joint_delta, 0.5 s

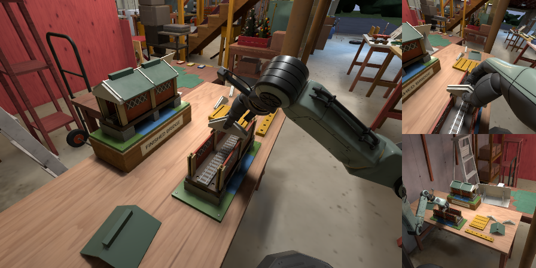R joints -70 3 122 -47 -105 95, 383 355 198, 30 34 -89, 79 -61 4, 13, tips 20 39 149, 31 73 149, 8 71 150, -13 52 67. Torso joints 738. Base. Camera -82 532 508, 79 -15 -59, -17 -98 2

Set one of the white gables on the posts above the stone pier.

R499490484503520518487t500511497i499496498m500492497r500500500 B500500500
